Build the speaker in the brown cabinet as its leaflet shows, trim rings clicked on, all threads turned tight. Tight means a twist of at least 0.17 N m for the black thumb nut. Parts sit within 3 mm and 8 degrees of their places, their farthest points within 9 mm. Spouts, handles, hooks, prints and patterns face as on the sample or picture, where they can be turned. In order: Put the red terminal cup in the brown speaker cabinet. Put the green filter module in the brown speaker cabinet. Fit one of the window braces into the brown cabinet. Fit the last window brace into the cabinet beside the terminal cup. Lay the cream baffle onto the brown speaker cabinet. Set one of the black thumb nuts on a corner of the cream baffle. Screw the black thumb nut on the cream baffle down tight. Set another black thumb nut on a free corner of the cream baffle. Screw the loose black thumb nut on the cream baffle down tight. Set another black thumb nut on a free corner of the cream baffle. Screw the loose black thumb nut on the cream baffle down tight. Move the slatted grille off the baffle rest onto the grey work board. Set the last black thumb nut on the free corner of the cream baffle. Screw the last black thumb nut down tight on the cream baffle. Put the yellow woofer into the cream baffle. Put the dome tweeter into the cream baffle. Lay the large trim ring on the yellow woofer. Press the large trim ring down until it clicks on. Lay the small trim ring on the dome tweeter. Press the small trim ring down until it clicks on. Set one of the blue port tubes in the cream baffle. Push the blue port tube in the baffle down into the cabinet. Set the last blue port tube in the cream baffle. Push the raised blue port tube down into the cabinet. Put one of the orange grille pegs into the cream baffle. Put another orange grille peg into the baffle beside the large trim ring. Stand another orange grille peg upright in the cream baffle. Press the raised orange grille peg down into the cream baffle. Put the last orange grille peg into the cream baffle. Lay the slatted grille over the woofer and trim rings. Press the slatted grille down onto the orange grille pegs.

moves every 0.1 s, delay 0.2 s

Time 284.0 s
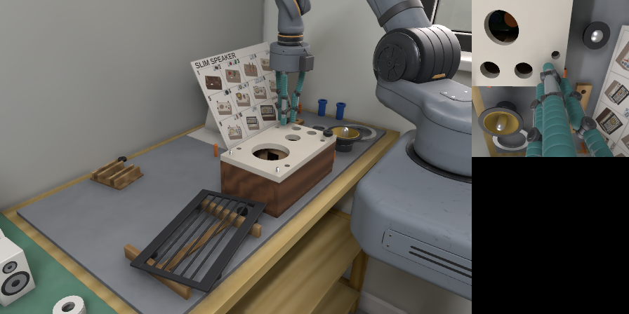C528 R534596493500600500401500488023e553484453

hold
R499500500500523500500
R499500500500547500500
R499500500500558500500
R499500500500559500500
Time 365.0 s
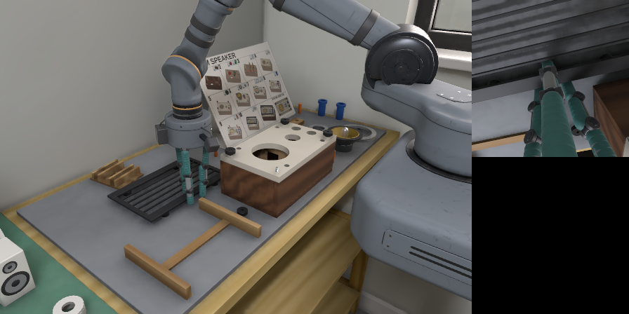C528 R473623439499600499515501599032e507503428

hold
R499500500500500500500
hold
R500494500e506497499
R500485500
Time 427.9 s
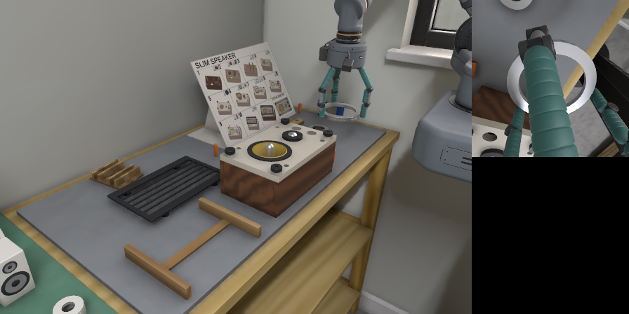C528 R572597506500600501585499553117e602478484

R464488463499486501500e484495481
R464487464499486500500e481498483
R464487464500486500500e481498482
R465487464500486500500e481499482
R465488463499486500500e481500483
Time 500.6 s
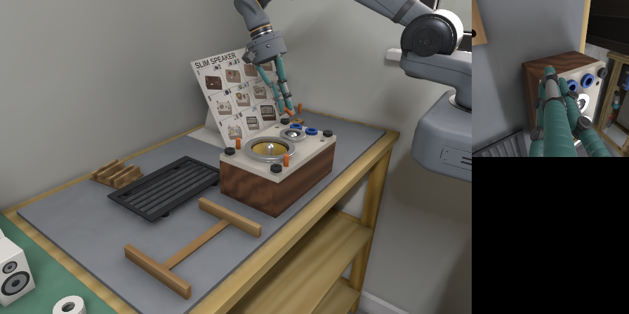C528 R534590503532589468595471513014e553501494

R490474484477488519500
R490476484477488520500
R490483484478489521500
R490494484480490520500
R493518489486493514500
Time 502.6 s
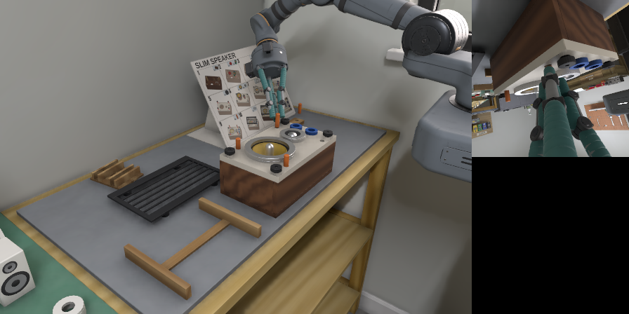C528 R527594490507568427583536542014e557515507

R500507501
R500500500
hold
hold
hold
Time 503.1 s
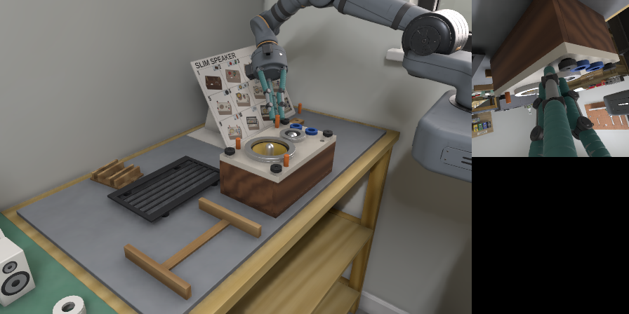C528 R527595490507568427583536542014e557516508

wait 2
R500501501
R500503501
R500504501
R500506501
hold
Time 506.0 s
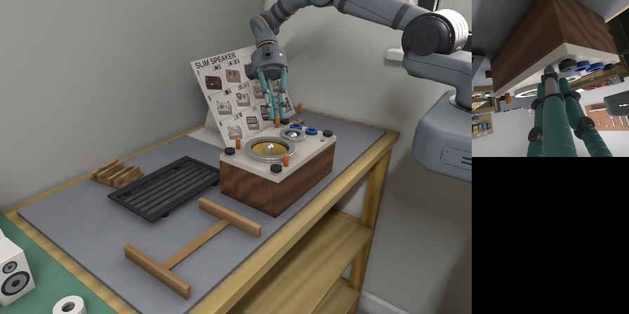C528 R527595490507568427583536542020e557516507

R499492509
R498485516501501500500
R498485514507502500500
R498489507513503499500
R499493498518504498500
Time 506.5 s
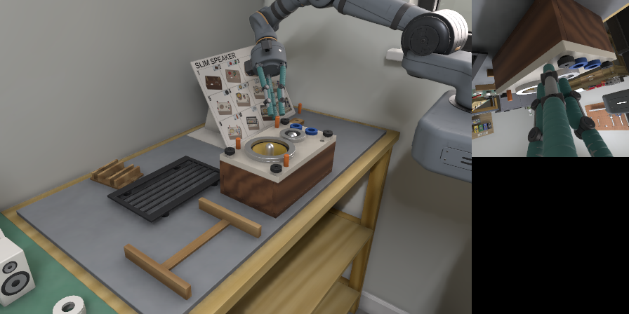C528 R526592494507569428583536542020e558516508

R499497494521505498489
R499499492522505498500
R499500493522506499500
R499500493521506499500
R499499493521506500500
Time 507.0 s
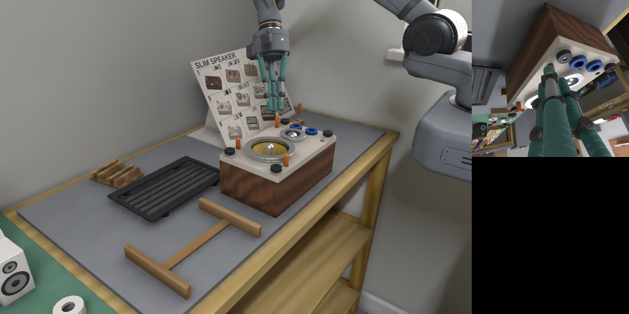C528 R526588493504588453588519544013e561494495

R499499493521506500500
R499499493520506500500
R499499495516505500500
R498499497511503501500
R499500499506502501500
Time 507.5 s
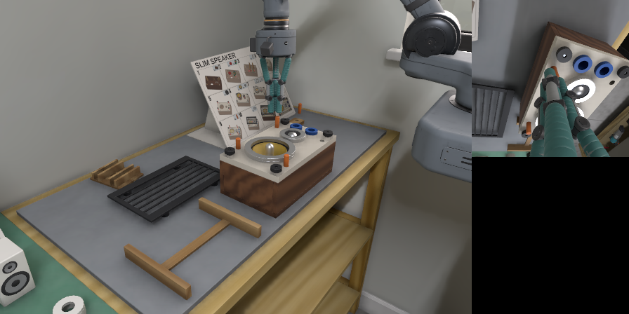C528 R525588489501599490593503538009e566479476

R500500500502501500500
hold
hold
R500506500
R500511500500500499500
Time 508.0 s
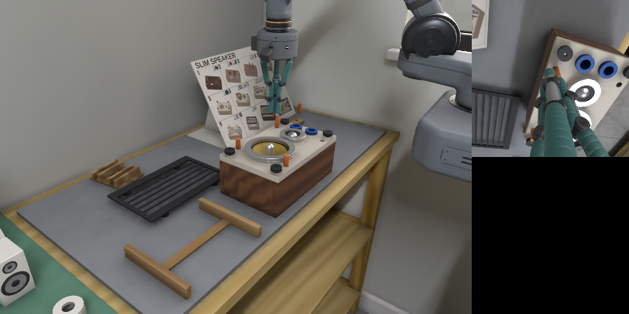C528 R525588488499600500594501535009e567476471

R500511500
R499508500
R500509500
R500512500
R499514500
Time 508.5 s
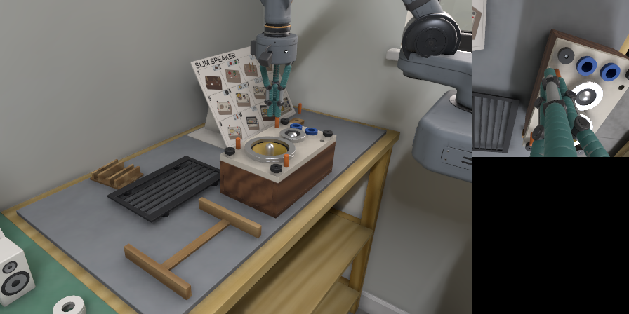C528 R525590488500600500594500535008e564478471

R499516501
hold
hold
R499514502
R499515502
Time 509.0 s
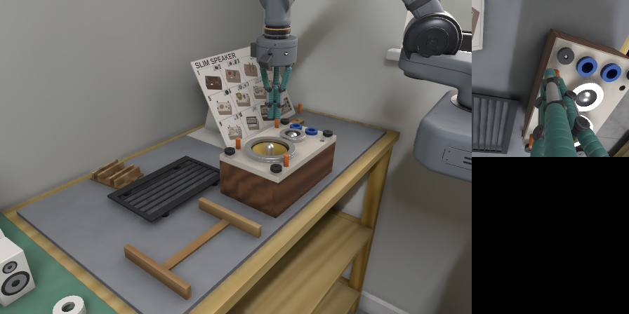C528 R525592488500600500594500535008e563478472

R499516502
R498517502
R498518502
hold
hold
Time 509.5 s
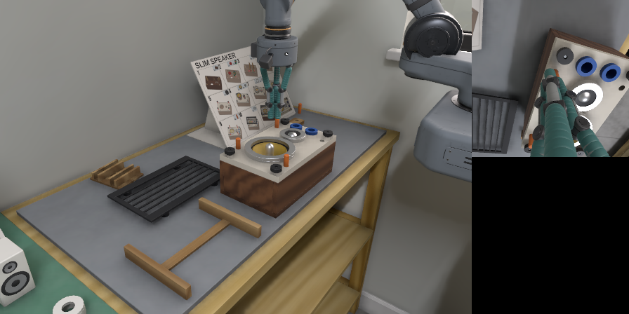C528 R525592488501600500594500535007e563479472

R498506502
R498496505
R503491515501505501500
R510491527501511501500
R516499538501517501500
R517508545501520501517
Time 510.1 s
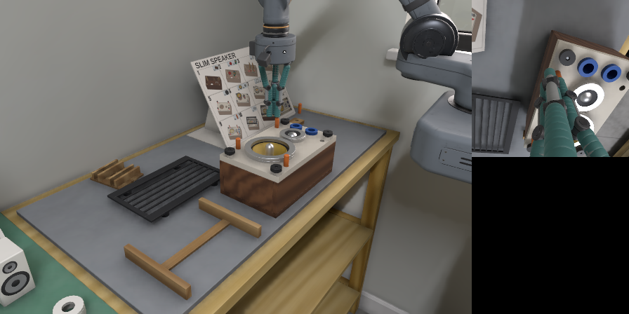C528 R525590490501600500595499532009e565478472

R516513548501520501500
R517513547501520501500
R518513547501520501500
R518513547502520501500
R518513547502521501500
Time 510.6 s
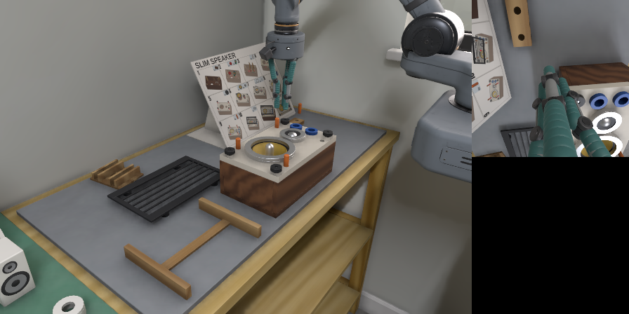C528 R534593514500600501600500498019e569481486

R517513547501521501500
R517513547501520501500
R518513548502520501500
R518513547502520501500
R517513547502520501500
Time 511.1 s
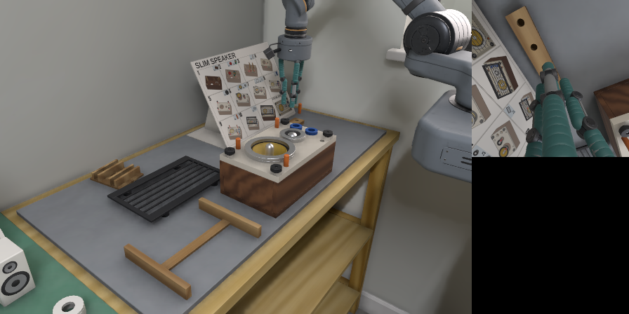C528 R544600539499600502592502460026e573490502

R517513548501520501500
R517513548501520501500
R517513547502520501500
R516512544502519501500
R513509535502515501500
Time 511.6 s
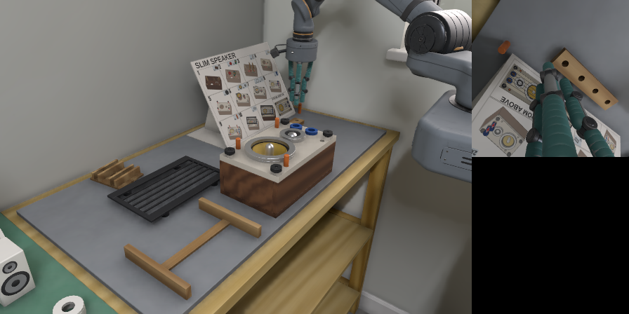C528 R553607565499600503571503429026e578505517

R508507525501510501500
R503503513501505501500
hold
R499499501
hold
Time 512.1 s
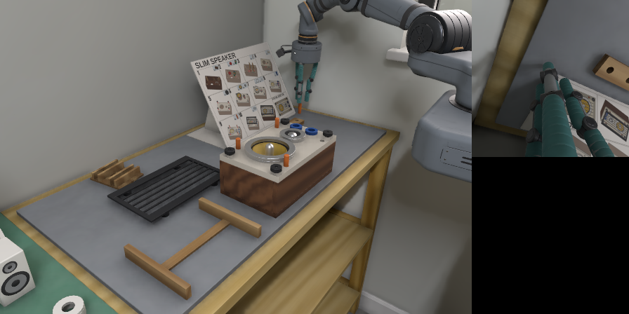C528 R560612581498600504551505414026e582521525

R499502500
R499509501
R500517501
R500519502
R500516502501500500475
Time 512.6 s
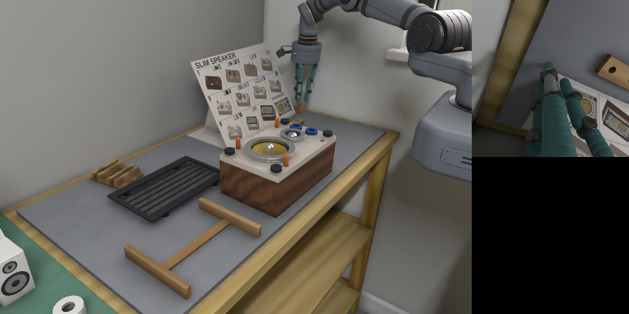C528 R559613581498600505551506414026e582522525

R500509501
hold
hold
hold
hold
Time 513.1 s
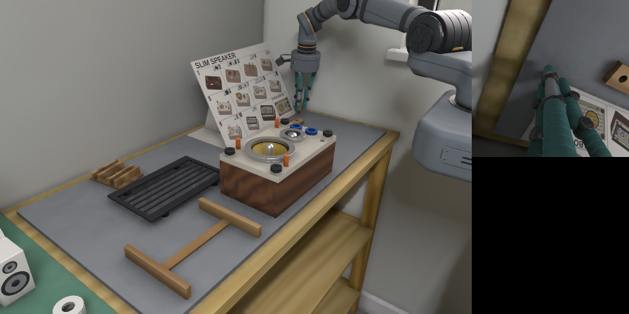C528 R559619582498600506551506414013e582526526

hold
hold
R500498499
R500489497
R499480492
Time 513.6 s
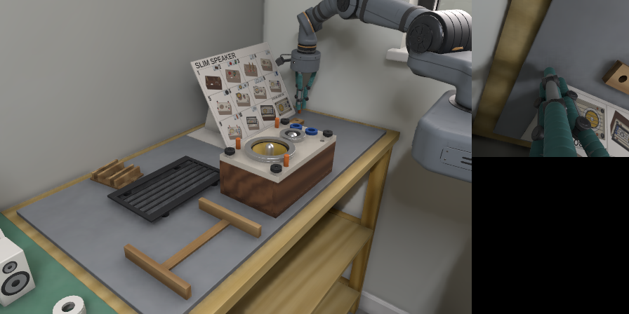C528 R559619582498600506551506414010e582526526

R499479477499500500500e503463490
R498483462e503455484
R499485454
R498486450498501499500
R497487448
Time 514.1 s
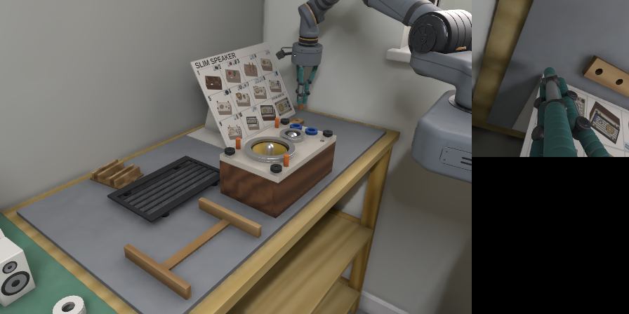C528 R559611573497600506551507414010e583510521

R497487448
R499486448497500499500
R499486448
R498487449
R497487449498501499500
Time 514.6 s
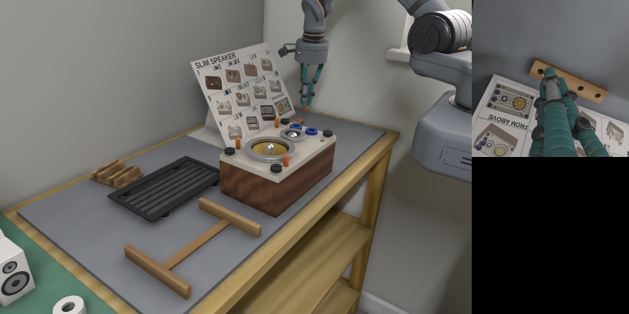C528 R557604546498600505551506414010e582490506

R497486450
R498486450498501499500
R498487449
R498487450498500499500
R498486450
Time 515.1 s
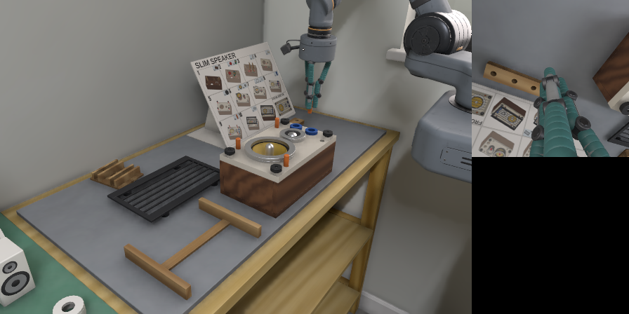C528 R556596519498600504550504413010e582477488

R498486450498500499500e508487469
R498486450498501499500e510489469
R498487450
R497487450
R496487450498500499500
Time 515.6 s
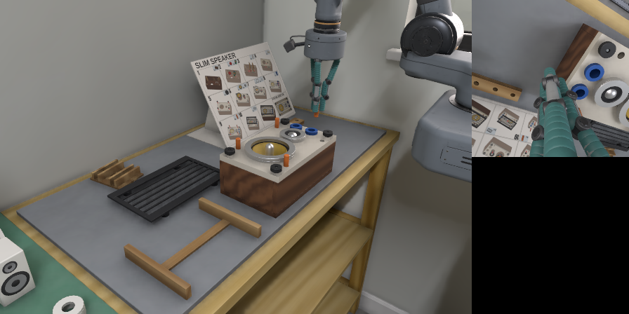C528 R555588492498600503549503413010e586469469

R497495456e508497485
R498505463e501501501
R500514476e493504509
R501520489498501500500e486506510
R500516496e486506508
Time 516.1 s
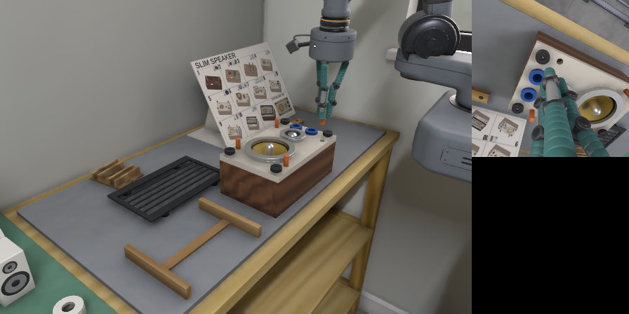C528 R553585468499600502549502413010e590466458

R499507499e493503504
Re499501501
R500500500
hold
R499503500500500499500
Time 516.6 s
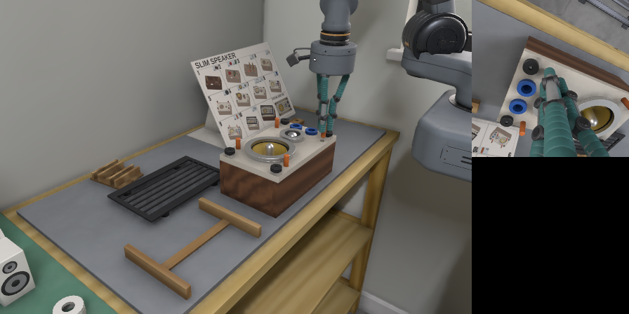C528 R553591465499600500548501412010e586468461

R499506499501500498500
R498508499
R499508500501500499500
R501508500e494505503
R501509500e495506504
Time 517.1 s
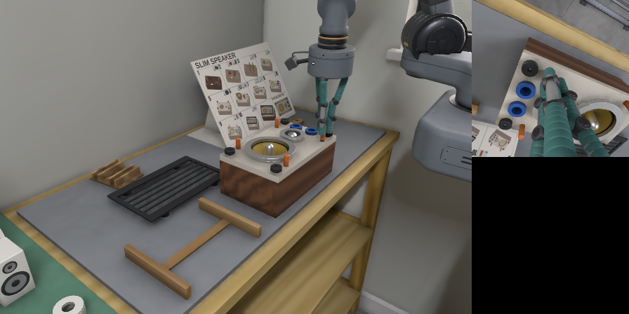C528 R553593464501600501548501412010e582469460

R501512500e492507503
R500514500
R500515500
R500517500
R501516501
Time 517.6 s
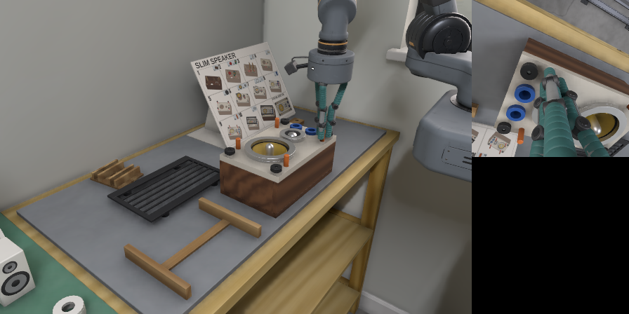C528 R553596464500600502548501412010e580471461

hold
R501511501e495507503
R501504501e503505503
R501501501e503503502
hold
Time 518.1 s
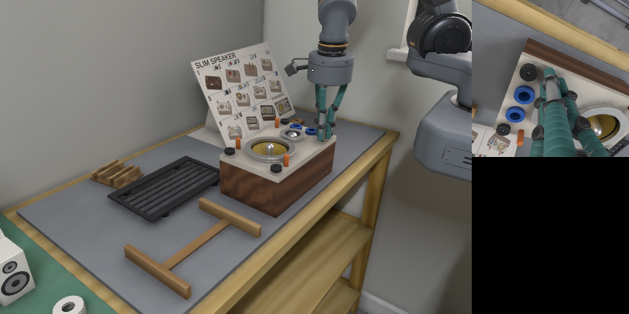C528 R553596464500600502548501412010e580471462

hold
hold
R501501501500499500510
R501501501500499500508
hold
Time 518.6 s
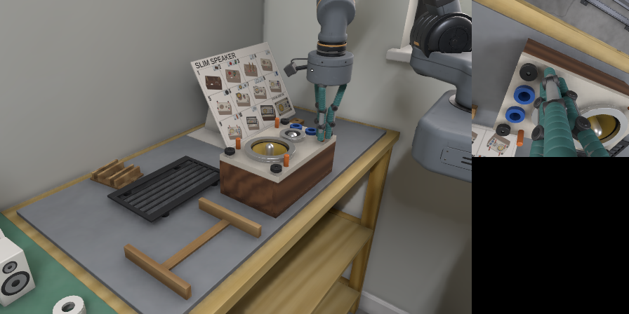C528 R553596464501600501548501412010e581472462

R500500500
hold
hold
R500497500
R500487500
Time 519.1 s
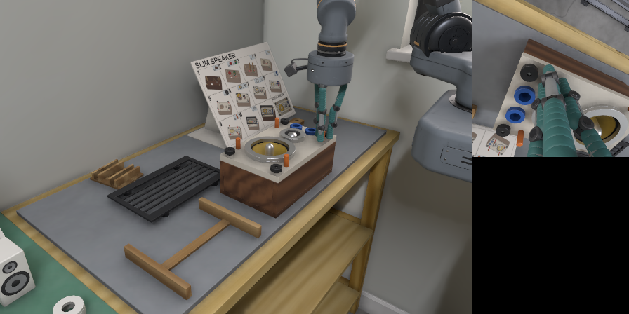C528 R553597464501600501549501413018e581472462

R498477499500499500500
R491471497500493500500
R482473494500485499500
R469484490500473499500
R458496486500463500523e474509494
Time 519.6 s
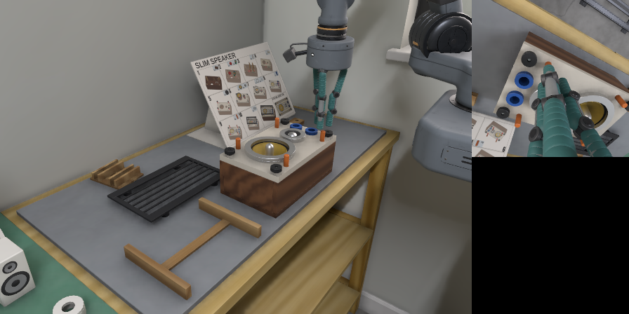C528 R550586464500600501555501416018e588469461

R453503484500458500500
R453504485501458500500
R453503485501458501500
R454503485500458501500
R454503485500458501500
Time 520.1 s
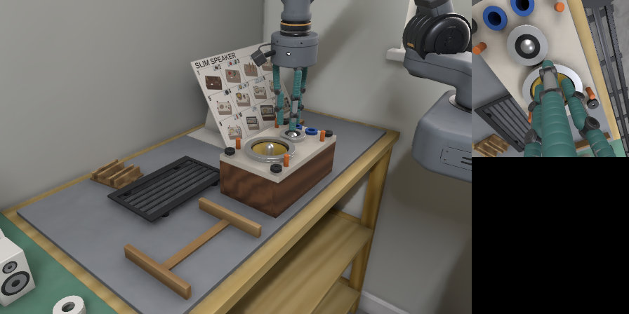C528 R528584456500600503596501471035e575473457

R454503485501458501500
R453503485501458501500
R453502485501458501500
R453502485501458501500
R454503485502459500500
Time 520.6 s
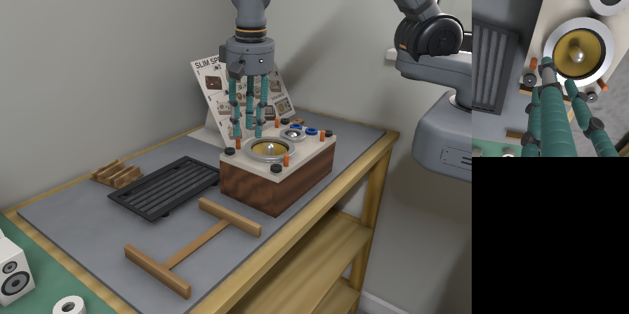C528 R503586448498600503588500547041e556481451

R454505485502459500500
R455510485502460501500
R463524489502466501500
R473538492501474501500
R485548496500486501500
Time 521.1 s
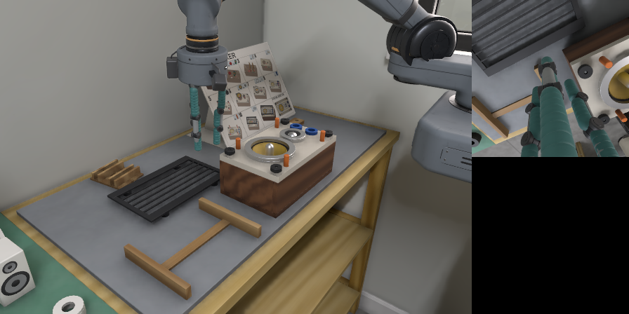C528 R479589440496600504533497594041e538493443

R495549499
R501540501
R502528500
R501514500500500501500
hold
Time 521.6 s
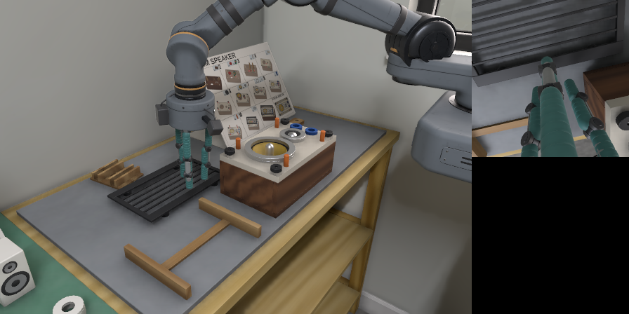C528 R473612439495600504516496599041e527508440

hold
R500501500
R500510500
R499518500500500501500
R499517500
R500512500
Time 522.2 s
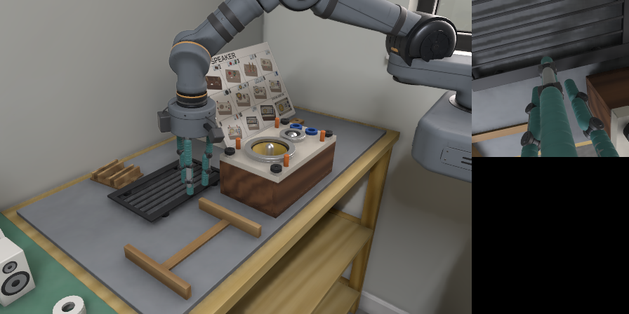C528 R473616439495600504515497599041e527511440

R500506500
R500502500500500500495
R500502500
hold
hold
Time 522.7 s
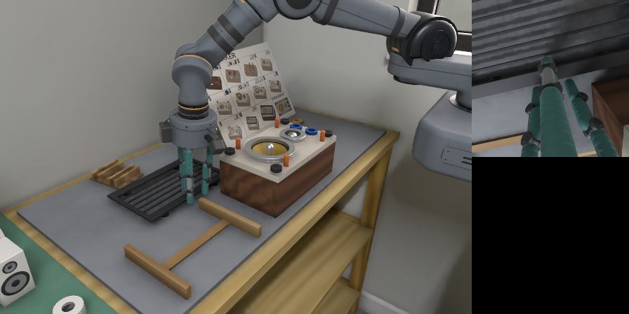C528 R473621438493600505515496599040e526514440

hold
R500504500498500498500
R499505501497500496500
R498504502497500496500
R498503501497500497488
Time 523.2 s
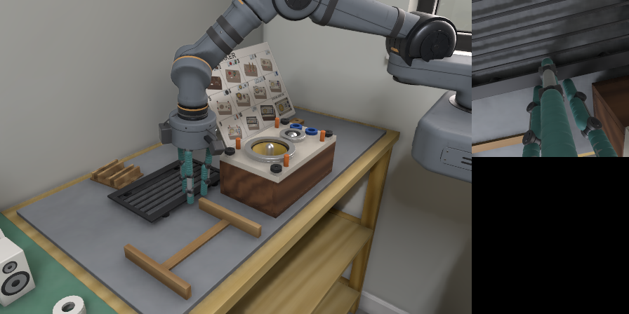C528 R473622438495600504516497599036e525515440

R499502500
R500501500
hold
hold
hold
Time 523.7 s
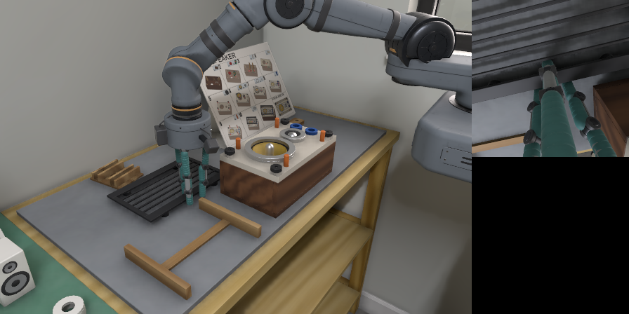C528 R472623439499600500515500599033e523518442

hold
hold
R500498500500500500490
R500488500
R500475500
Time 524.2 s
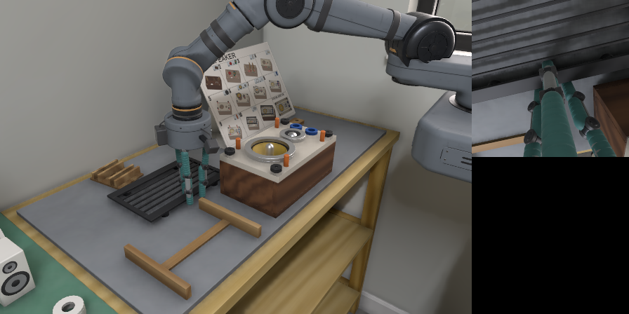C528 R472623439499600500515500599032e523518442

R500461500
R500453500
R501448500
R504449501
R516455502500500499500e519472504
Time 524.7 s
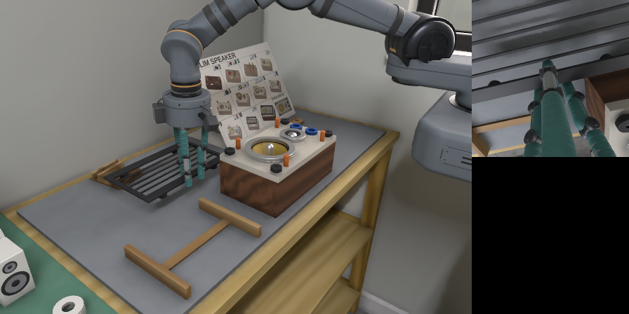C528 R472608439498600500516501599032e526508442

R529462504e528470508
R541474505
R549484506
R551489506
R551490506
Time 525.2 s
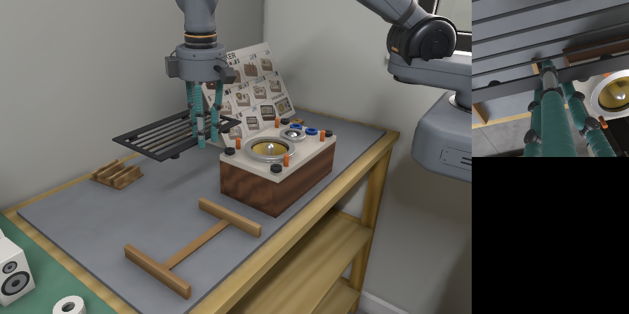C528 R484586440498600500515500599032e540492445

R552490506
R552490506
R552490506500501499500
R551490506
R551491506
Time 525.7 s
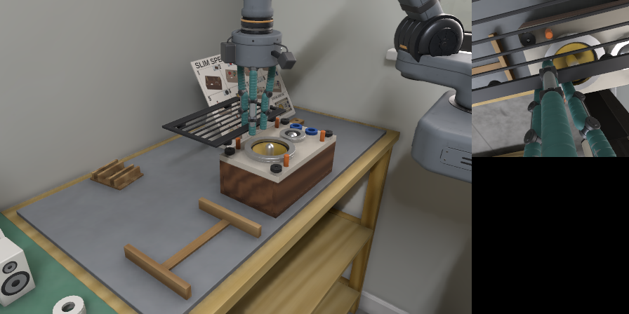C528 R511580444498600500515501599032e563477450

R549494506
R541506505
R530519503
R516525502
R505522501
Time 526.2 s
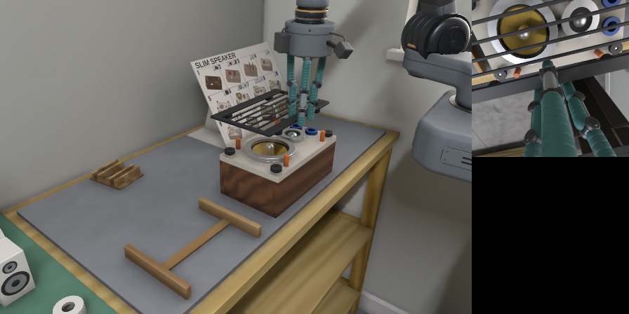C528 R537578447498600500516500599032e584469455

R501512500
hold
R500500500
hold
hold
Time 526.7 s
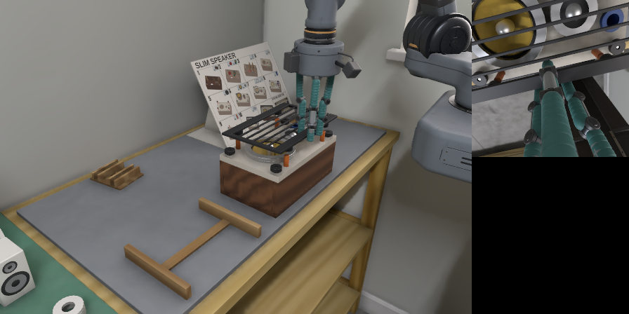C528 R541587447499600500516500599032e582470455

R500502500
R501504500
R500505500
R500506500500501501500
R500506500
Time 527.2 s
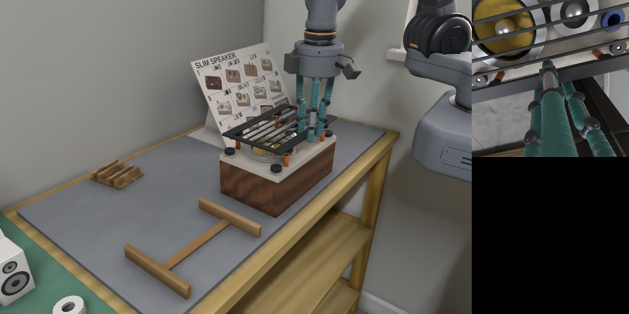C528 R541588447499600500516500599032e581471454

R501505500
R500505500
R500506500
R501507500
R501507500
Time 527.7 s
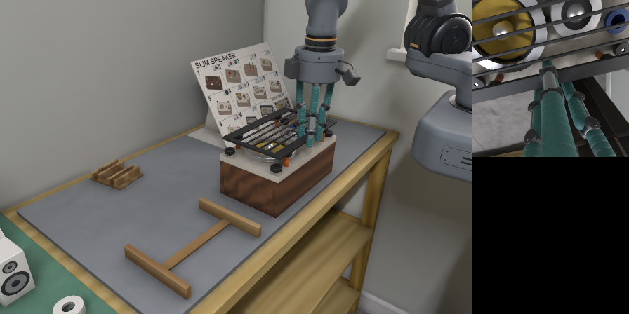C528 R541591447498600500517500599031e579472454

R500499501500500500500
R501497501
hold
hold
hold
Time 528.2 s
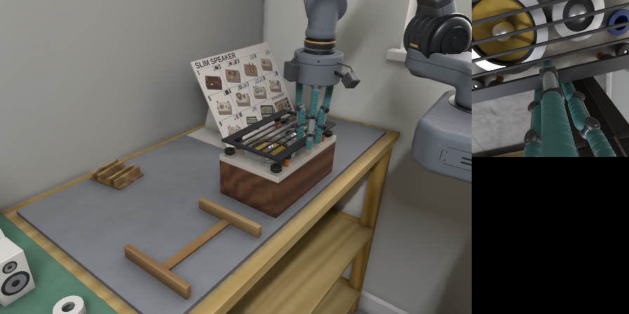C528 R541592447498600500517501599031e579472454

hold
R501500500500500499510
R501500500500500499505
hold
hold
hold
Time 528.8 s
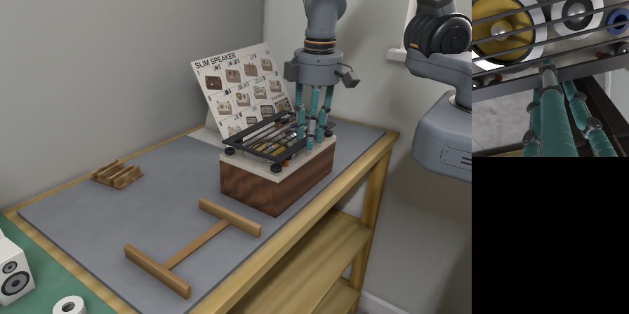C528 R541592447499600500516501599037e578472454

hold
R500498500
R500490500
R498483501
R490485508
R480491516500500499522
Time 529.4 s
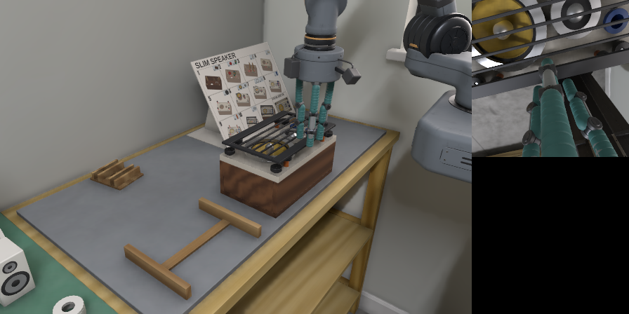C528 R541589447499600500516500599037e580471454

R473499522
R471505523
R476507519
R484505513501500500512
R492502507
